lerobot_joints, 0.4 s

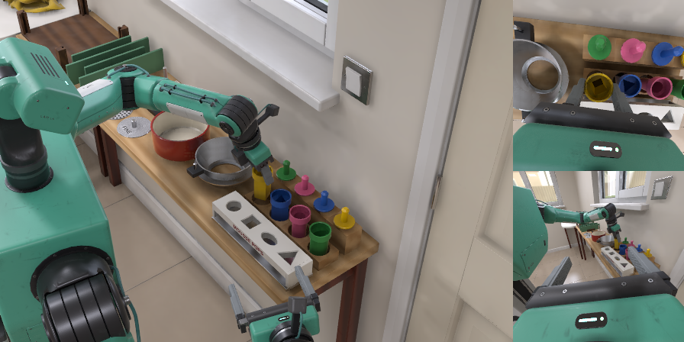R joints 6 30 29 132 -59 87 -39, 381 -261 288, 16 98 -7, 98 -15 9, 110. L joints 68 43 -68 114 60 -97 71, 588 197 116, 32 4 -95, 13 -99 0, 50. Torso joints 586. Camera 18 -1002 1238, 32 69 -64, 91 -42 0
{"right_j1.pos": 5.8, "right_j2.pos": 30.0, "right_j3.pos": 29.5, "right_j4.pos": 131.8, "right_j5.pos": -58.8, "right_j6.pos": 87.3, "right_j7.pos": -39.5, "right_grip.pos": 100, "left_j1.pos": 67.8, "left_j2.pos": 43.3, "left_j3.pos": -67.6, "left_j4.pos": 114.0, "left_j5.pos": 59.6, "left_j6.pos": -96.7, "left_j7.pos": 70.7, "left_grip.pos": 46, "t1.pos": 586.4}

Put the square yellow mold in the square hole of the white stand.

{"right_j1.pos": 5.9, "right_j2.pos": 30.0, "right_j3.pos": 29.5, "right_j4.pos": 131.8, "right_j5.pos": -58.8, "right_j6.pos": 87.2, "right_j7.pos": -39.4, "right_grip.pos": 100, "left_j1.pos": 70.6, "left_j2.pos": 41.7, "left_j3.pos": -66.6, "left_j4.pos": 119.4, "left_j5.pos": 64.3, "left_j6.pos": -97.2, "left_j7.pos": 62.8, "left_grip.pos": 43, "t1.pos": 586.0}
